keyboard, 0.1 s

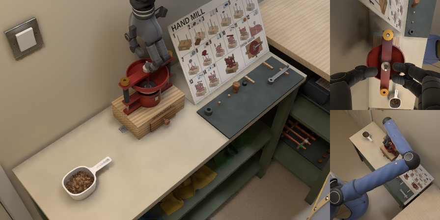R -54 849 883, 0 100 1, 67 0 -74, 33, tips 0 -29 159, 15 26 160, -15 27 160. Base. Camera 1095, 0 78 63, 100 0 0

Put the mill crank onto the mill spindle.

> d6 r6 w2 x1 thumb 0 1 0 middle 0 -1 0
